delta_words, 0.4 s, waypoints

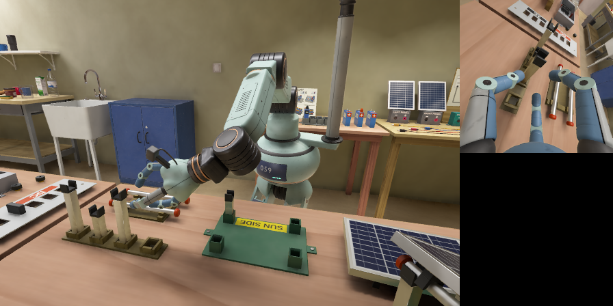R -195 276 499, -84 51 19, 22 0 98, 47, tips 0 -31 147, 28 16 147, -27 16 147. Base. Camera 416, 0 32 95, 100 -1 0

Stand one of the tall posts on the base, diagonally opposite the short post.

R left 48 down 28 away 9 cw 1 close 1t500500500i500500500m500500500 B500500500
